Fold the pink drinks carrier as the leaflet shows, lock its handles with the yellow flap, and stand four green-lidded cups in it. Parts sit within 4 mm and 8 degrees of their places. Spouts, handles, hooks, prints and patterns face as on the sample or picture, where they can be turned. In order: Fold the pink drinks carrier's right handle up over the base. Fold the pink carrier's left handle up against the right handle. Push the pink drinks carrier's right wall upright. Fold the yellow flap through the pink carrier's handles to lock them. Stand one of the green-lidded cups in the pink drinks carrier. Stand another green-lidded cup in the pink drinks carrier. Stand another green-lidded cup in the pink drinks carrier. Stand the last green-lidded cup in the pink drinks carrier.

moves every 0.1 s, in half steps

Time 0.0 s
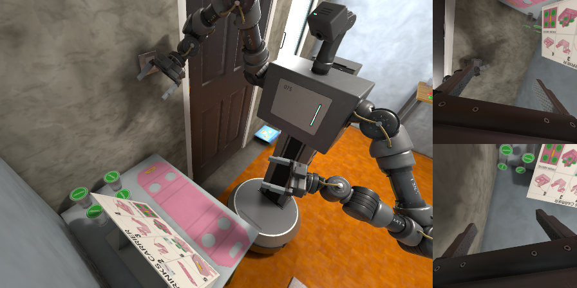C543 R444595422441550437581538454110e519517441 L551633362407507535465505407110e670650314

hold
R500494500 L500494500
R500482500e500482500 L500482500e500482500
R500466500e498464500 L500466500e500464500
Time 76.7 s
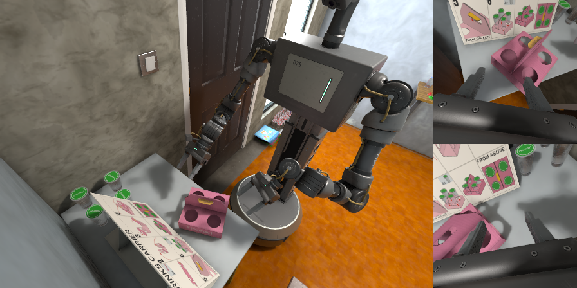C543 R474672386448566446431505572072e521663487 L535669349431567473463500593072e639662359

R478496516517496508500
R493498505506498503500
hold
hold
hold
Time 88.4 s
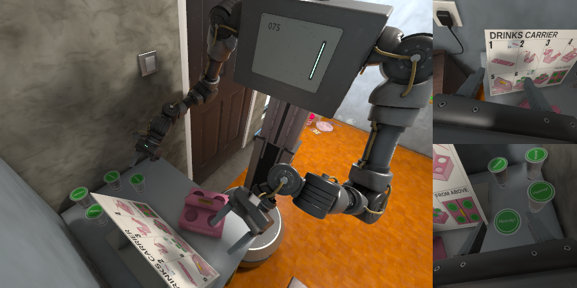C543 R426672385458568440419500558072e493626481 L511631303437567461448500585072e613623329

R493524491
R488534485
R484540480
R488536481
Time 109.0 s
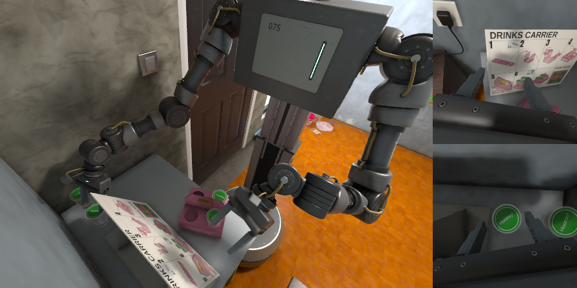C543 R397675344484590459407500538072e466613413 L512631303436567461448500585072e613623329

R494548485
R491544487
R497530494
R498514498500500502497
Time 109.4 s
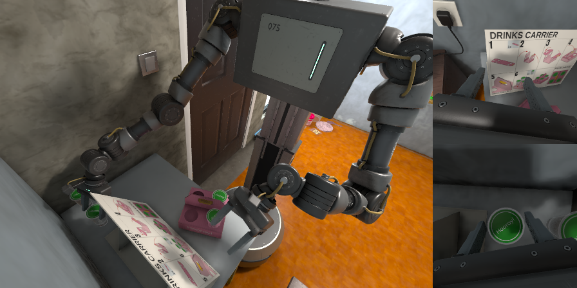C543 R396684342484590459407500538072e461608410 L511631303437567461448500585072e613623329

R500506500500500502496
hold
R500502500500500500497
hold
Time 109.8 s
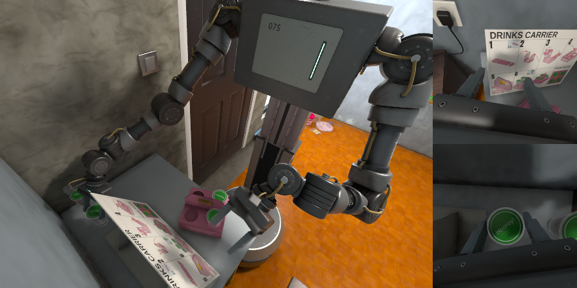C543 R395685342483590459407500538065e460608410 L512631303436567461448500585072e613623329

R500500500500500500497
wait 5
R500498502
hold
hold
hold
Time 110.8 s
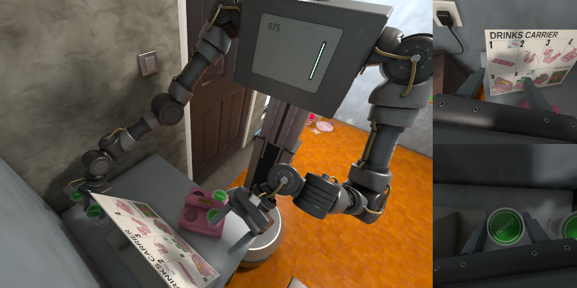C543 R395685342483590459407500538064e460608410 L511631303437567461448500585072e613623329

R500472500500498500500
R504446502500496500500
R517424514500494500500
R537418532e561546516
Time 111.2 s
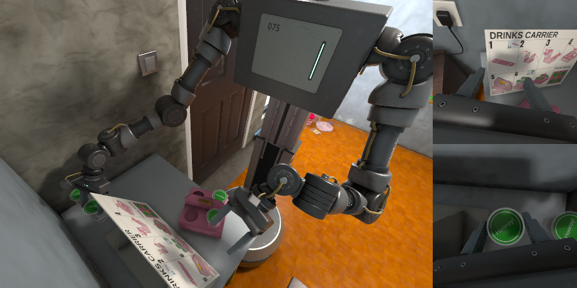C543 R396678343484590459407500536064e465612413 L511631303437567461448500585072e613623329

R558446558e588558523
R580484579500504500500
R589506588500506500500
R590506584500506500500
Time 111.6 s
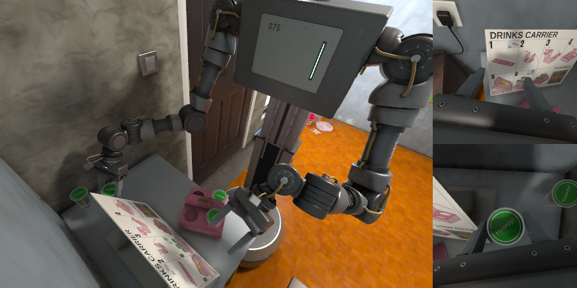C543 R410669356484590459407500537064e486624418 L512631303437567461448500585072e613623329

R596504562500504500500
R605502533
R605498497
R600494470
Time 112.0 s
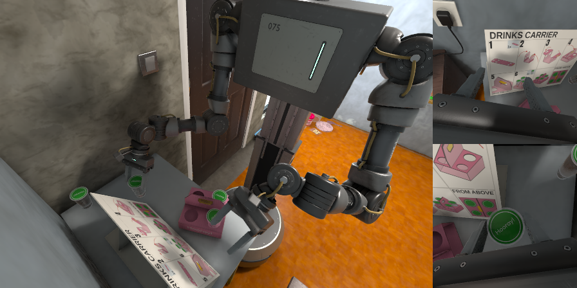C543 R433669366482590460408499539064e508629423 L511631303436567461448500585072e613623329

R593492456
R589492453500498500500
R588492451
R591492453498498500500
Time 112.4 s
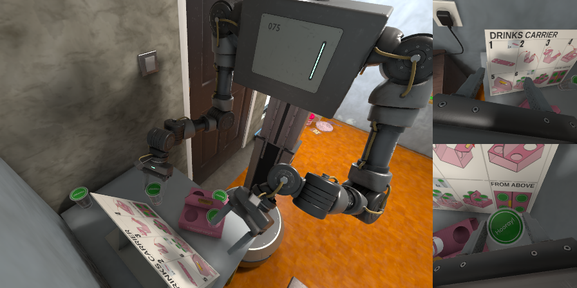C543 R452668356482590460408499539064e512632434 L511631303437567461448500585072e613623329

R593494458
R599496462
R597500472500498500500
R595502480
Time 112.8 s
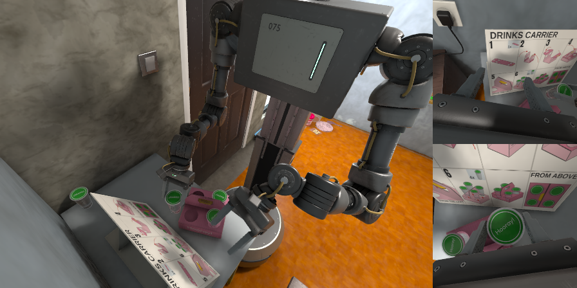C543 R470667349483590460408499538064e504633444 L512631303436567461448500585072e613623329

R582502485
R564502489
R533502493
R510500497
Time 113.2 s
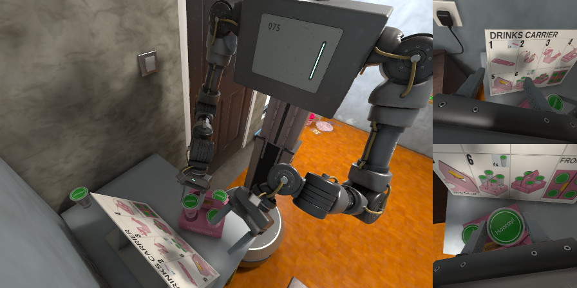C543 R486668346483590460407499538064e495632445 L512631303437567461448500585072e613623329

R502498500
hold
R500500500
R498512498
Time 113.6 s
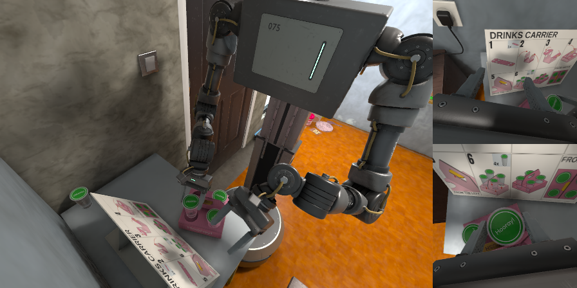C543 R486669346483590460407499538064e495632445 L512631303437567461448500585072e613623329

R498526496
R498536498
R498540500
R500538502
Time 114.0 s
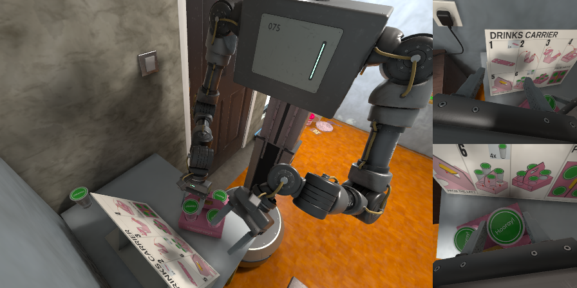C543 R486677346483590460407499538064e493631445 L511631303437567461448500585072e613623329

R502534502
R502528504
R502524504500500500508
R500514502
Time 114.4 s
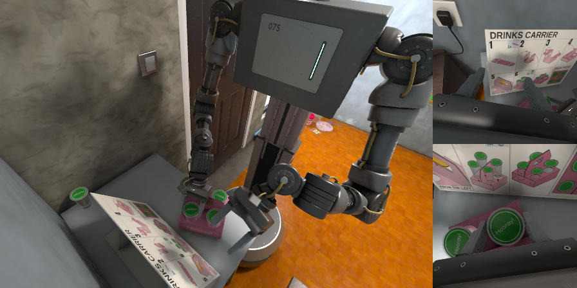C543 R486683346483590460407499538064e493631446 L512631303436567461448500585072e613623329

R500504500
hold
hold
R500500502
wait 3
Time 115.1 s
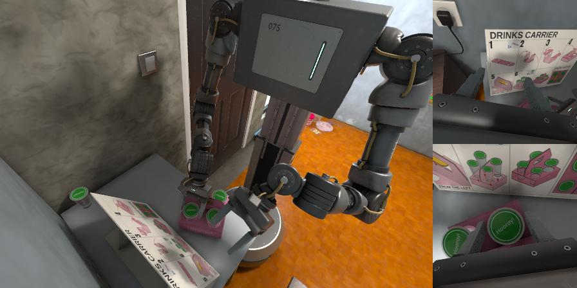C543 R486684346483590460407499537072e493631446 L512631303436567461448500585072e613623329

R502476504
R503450510
R500424516500502500500
R490410521498506500500
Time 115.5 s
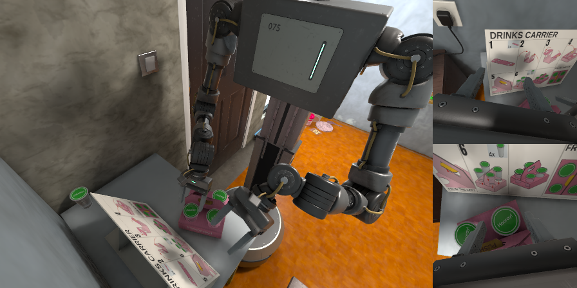C543 R486672349483590459408500538072e494631448 L512631303436567461448500585072e613623329

R449422525496518500500
R407446526494532499500
R379468525494542499500
R369480524494546501500
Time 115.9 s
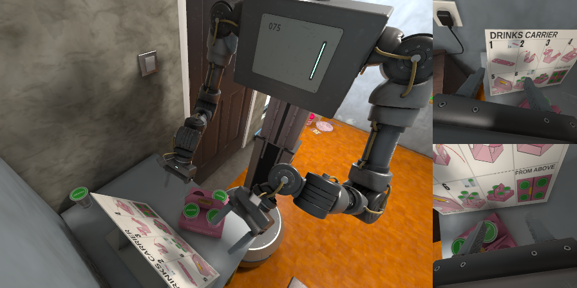C543 R470661354475588460417502556072e495632450 L512631303436567461448500585072e613623329

R365484524494546503500
R367486524494546503500
R365486524494546503500
R367488522496544502500
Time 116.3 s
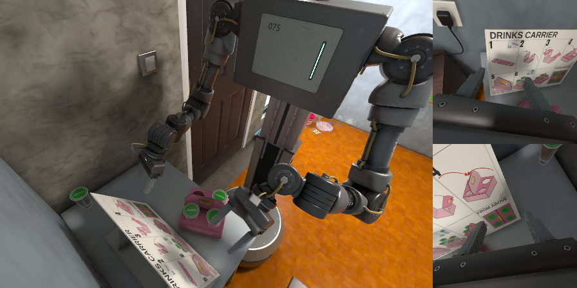C543 R437658359460586468444504583072e485629449 L512631303436567461448500585072e613623329

R367490518498542504500
R368492514502542504500
R368492512502544504500
R372492509501544506500
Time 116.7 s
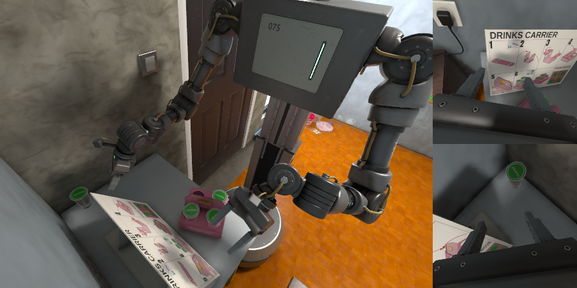C543 R409657362450585483473503596072e472624441 L511631303437567461448500585072e613623329

R377494503503544508500
R381494501503544508500
R388496498501542508500
R394496495501540508500
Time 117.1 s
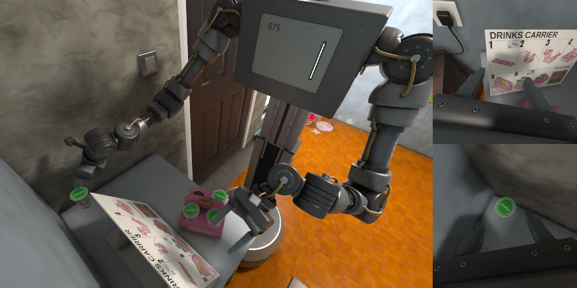C543 R386656363443582500501501600072e457613429 L512631303437567461448500585072e613623329

R416496493503532506500
R440496494503524506500
R472498497502512504500
R494498497500504502500
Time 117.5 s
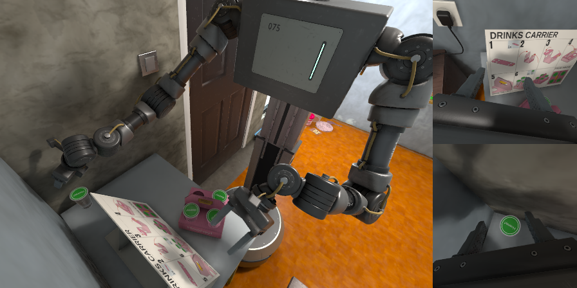C543 R372655362441580512520500598072e452603416 L511631303437567461448500585072e613623329

R502500500
hold
hold
hold
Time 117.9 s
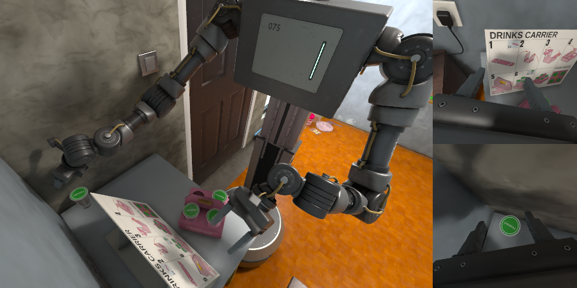C543 R372655362441580512520500598072e452603415 L512631303437567461448500585072e613623329

hold
R502502498
hold
hold
hold
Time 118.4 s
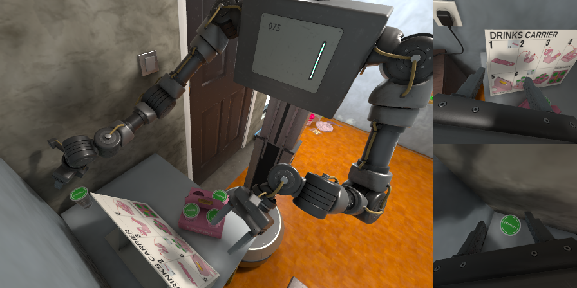C543 R373655362441580512520500598072e452603415 L512631303436567461448500585072e613623329

R500504500 L500504500e500504500
R500516502e498516504 L500516500e500516500
R500534500e498532504 L500534500e504530496
R500546500e500542500 L500548500e513538491
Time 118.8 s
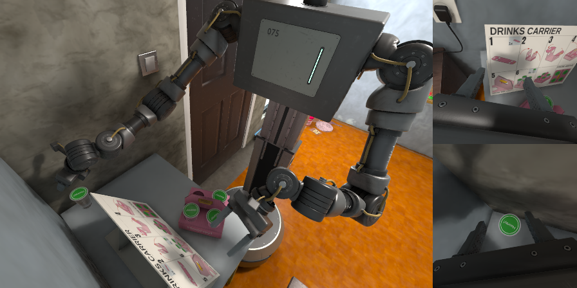C543 R373661362441580512520500598072e452607415 L512636303437567461448500585072e613626329

R500552498e502544496 L500554500e517538488
R500548500e502544498 L500548500e509540495
R500542500e500542500 L500542500e502542500
R500534502e500542504 L500534502e493544505
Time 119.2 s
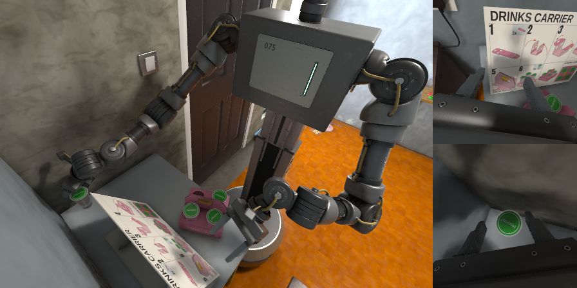C543 R373671361441580512520500598072e452616415 L512646303437567461448500585072e615635327

R500524502e497538506 L500524502e478544514
L500510500
hold
hold
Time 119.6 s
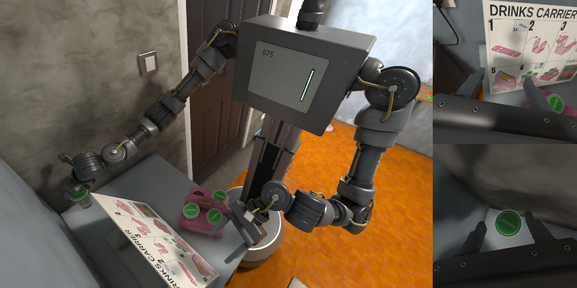C543 R372673362441580512520500598072e452621416 L511648303436567461448500585072e613641329

hold
hold
R494522503
R489542505
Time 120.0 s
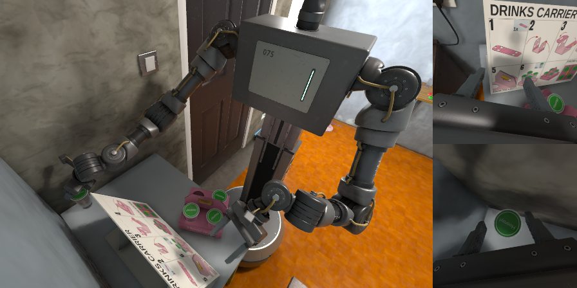C543 R372676362441580512520500598072e452621415 L512648303436567461448500585072e613641329

R487548505
R490544503
R494528499
R498514500500500500497
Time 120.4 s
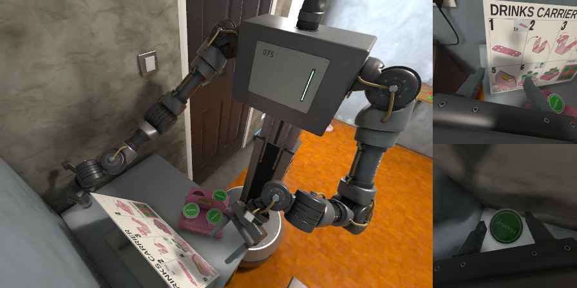C543 R370683362441580512520500598072e453619410 L512649303437567461448500585072e613641329

R500506502500500500496
R502506500498498500497
hold
R500500500500500500497
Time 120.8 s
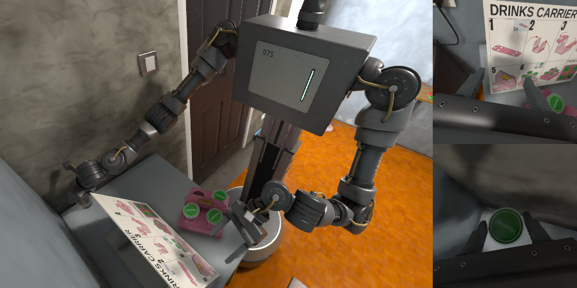C543 R370685362441580511519501598066e453619410 L512648303437567461448500585072e613641329

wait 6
R500498502
hold
hold
R500498502
hold
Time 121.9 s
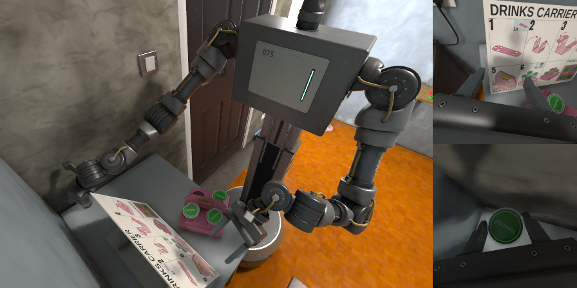C543 R370684363441580511519500598064e453619410 L511649303437567461448500585072e613641329

L500498500
R500488500e500490500 L500490500e498490502
R500472500e500474500 L502474500e500474500
R500454500e498462502 L502456500e493464505
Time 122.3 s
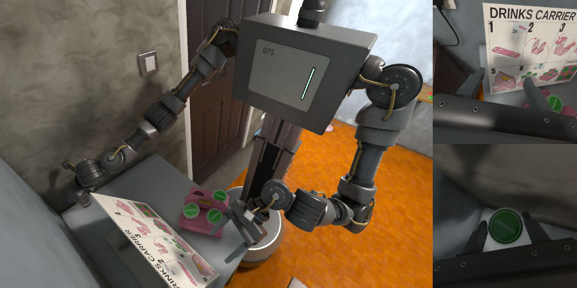C543 R370682363441580512519500598064e453617411 L511646303437567462448500585072e612638329

R502442500e499460506 L502446500e480462514
R504444500e499460506 L502448502e481462512
R502452500e500458502 L502456502e493460505
R500458500e500458500 L502458500e502458498
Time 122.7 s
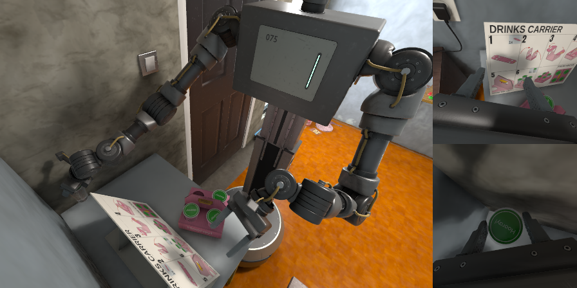C543 R370672363441580512519500598064e453608411 L511636303436567461448500585072e609630331

R500464498e500456496 L502468498e519454488
R502480500e503468494 L502482498e526464483
Le515484490
hold
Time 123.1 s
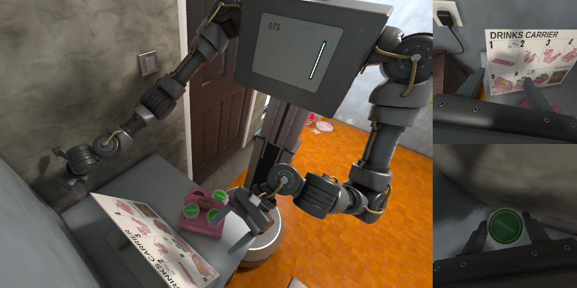C543 R370667363441580512519500598064e453602410 L512631303437567461448500585072e613623329

hold
L498498502
R502496500
R520494500500488500500
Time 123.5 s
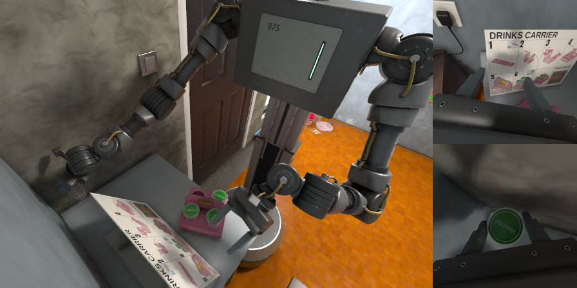C543 R370667363441580512519500598064e453602411 L511631303437567461448500585072e612623329

R542492500500474500500
R566492505500458500500
R582488505500446502500
R592486506500438502500
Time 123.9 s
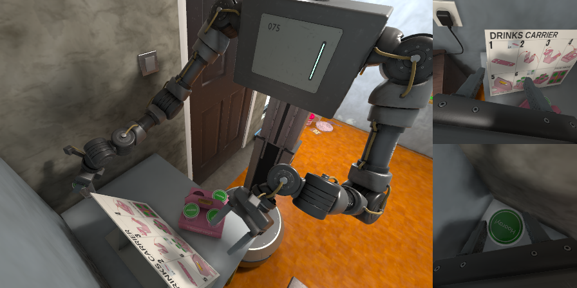C543 R380666363440580498497500600064e459614430 L511631303437567462448500585072e612623329

R594484504500438500500
R598486504500438500500e558542583
R600488505500438502500
R610492508500440502500
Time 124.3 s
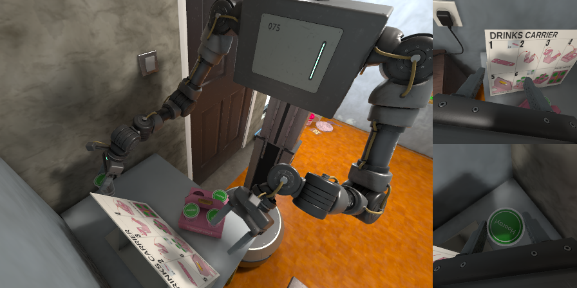C543 R403663364449580469448500586064e471624448 L511631303437567461448500585072e612623329

R622494511500442500500
R629498514500450500500
R631502516500456500500
R631504516500460500500e561512547
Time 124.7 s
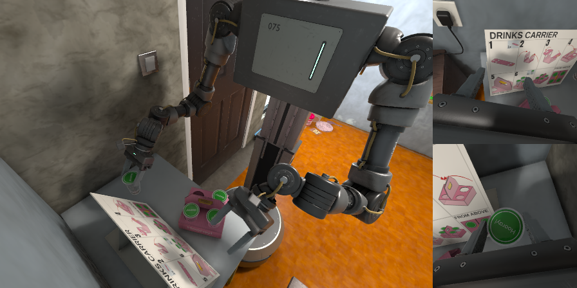C543 R429663367463580452420500561064e488630457 L511631303437567461448500585072e612623329

R629504516500462500500
R631506516500464500500
R631506516500464500500
R631506516500464500500
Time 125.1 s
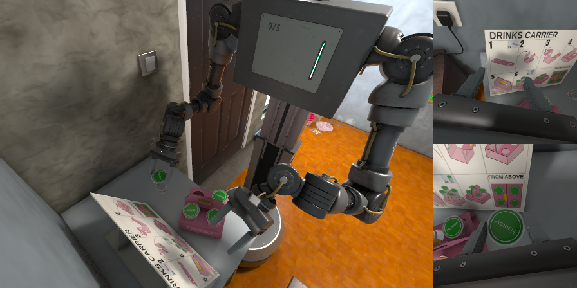C543 R456664371477580444407499538064e499630467 L511631303437567461448500585072e613623329

R633506514500464498500
R624508505498470498500
R615512494498476500500
R594512484500486500500
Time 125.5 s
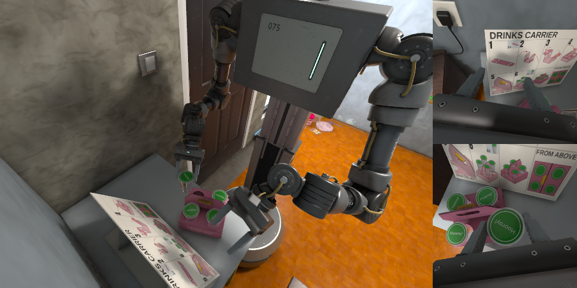C543 R482666372490580440401500516064e512630474 L511631303437567461448500585072e613623329

R567510479500494500500
R538506484
R515502494
hold
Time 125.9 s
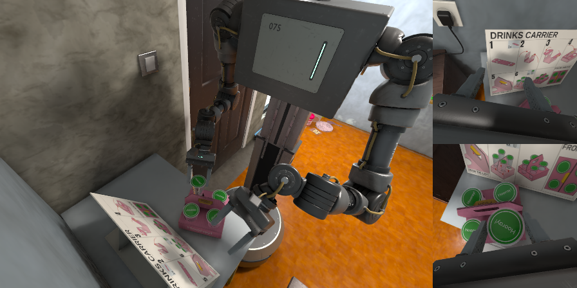C543 R492668368492580440401500514064e522630473 L512631303436567461448500585072e613623329

hold
R500512500
R500526498
R500538498
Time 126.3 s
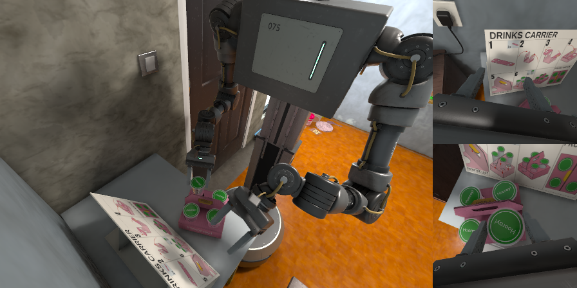C543 R491670368492580440401500514064e522630473 L511631303437567461448500585072e613623329

R500540500
R500538502
R500534502
R502530500
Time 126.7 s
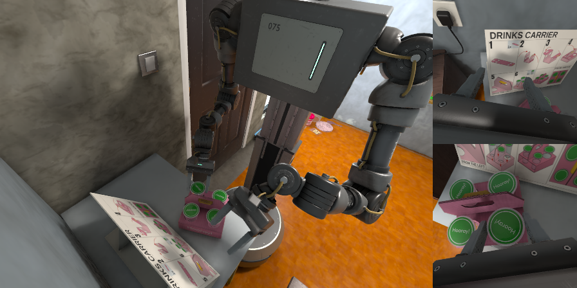C543 R491680368492580440401500513064e523629473 L511631303437567461448500585072e613623329

R502524500500500500508
R502514500
hold
R500500502
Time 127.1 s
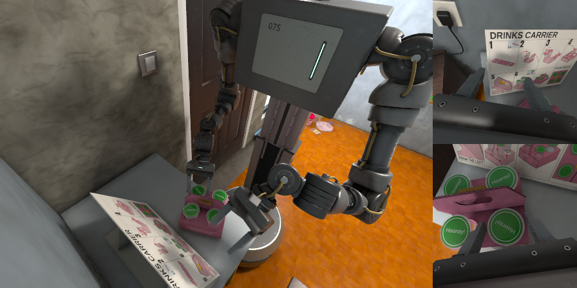C543 R492683368492580440401500513072e523630473 L512631303436567461448500585072e613623329

hold
hold
hold
R501480506
R499458514500502500503
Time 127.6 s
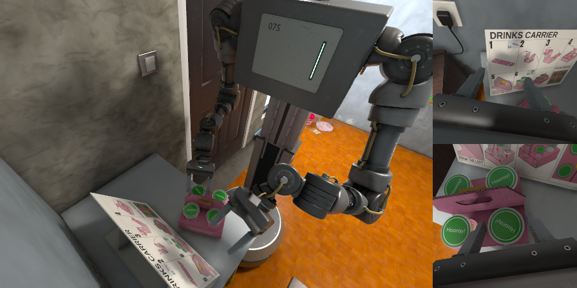C543 R492682368492580440401500514072e523629473 L511631303437567461448500585072e613623329

R490438523498504500500
R473430531494510501513
R444446538490520503500e502488534
R418468538485528504510e505488533
